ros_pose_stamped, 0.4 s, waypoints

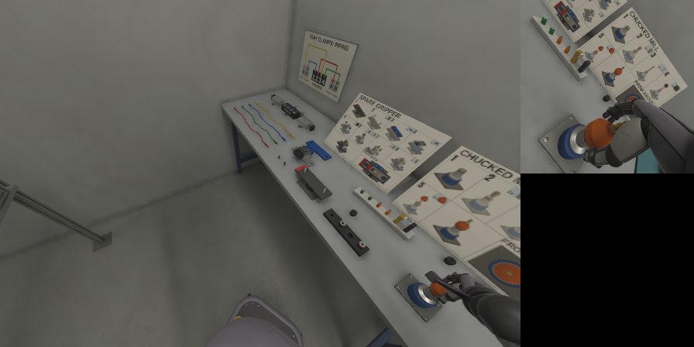R 432 -334 111, 1 0 -100, 90 -44 0, 54, tips 13 6 105, 20 72 105, 5 73 105, -9 35 52. Base. Camera 116 39 657, 56 35 -75, 53 -85 0
pose: {position: {x: 0.4318, y: -0.3340, z: 0.1111}, orientation: {x: -0.848, y: -0.530, z: -0.003, w: 0.000}}
gripper: {position: 0.0538}
thumb: {thumb_x: 0.0128, thumb_y: 0.0060, thumb_z: 0.1045}
index: {index_x: 0.0200, index_y: 0.0722, index_z: 0.1052}
middle: {middle_x: 0.0051, middle_y: 0.0725, middle_z: 0.1052}
ring: {ring_x: -0.0086, ring_y: 0.0346, ring_z: 0.0520}
base: {forward: 0.0000, left: 0.0000, turn_left: 0.000}

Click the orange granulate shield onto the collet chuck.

pose: {position: {x: 0.4319, y: -0.3338, z: 0.1385}, orientation: {x: -0.848, y: -0.530, z: -0.003, w: 0.000}}
gripper: {position: 0.0524}
thumb: {thumb_x: 0.0129, thumb_y: 0.0069, thumb_z: 0.1045}
index: {index_x: 0.0200, index_y: 0.0723, index_z: 0.1052}
middle: {middle_x: 0.0053, middle_y: 0.0724, middle_z: 0.1051}
ring: {ring_x: -0.0086, ring_y: 0.0339, ring_z: 0.0548}
base: {forward: 0.0000, left: 0.0001, turn_left: 0.000}
